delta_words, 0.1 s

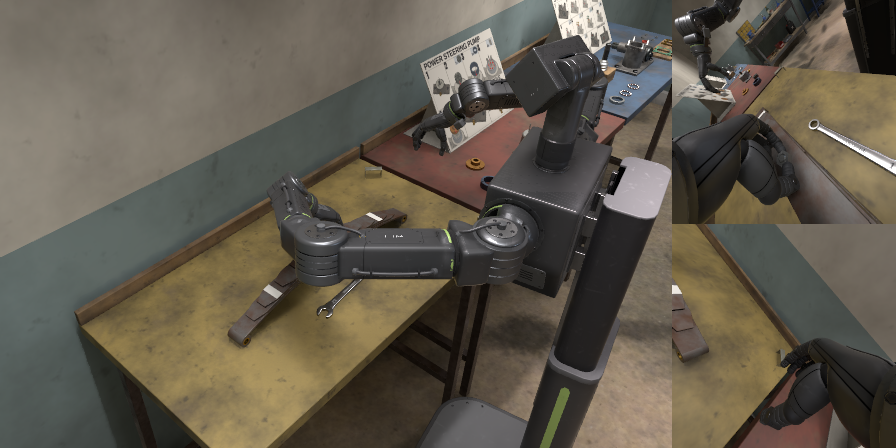R 264 876 1475, 0 100 0, -90 0 44, 58, tips 12 4 105, 18 75 105, 4 74 105, -10 75 102, -23 76 91. L -15 935 1141, 0 100 0, -81 0 -58, 6, tips 15 -26 90, 15 -51 92, 5 -37 53, -8 -35 48, -18 -34 43. Base. Camera 1038, 0 61 79, 100 -1 0

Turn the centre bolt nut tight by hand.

R right 0 open 1t500500500i500500500r500500500l500500500 L right 0 ccw 11 open 1t500502500i500500499m500501501r500501501l500501501 B500500500
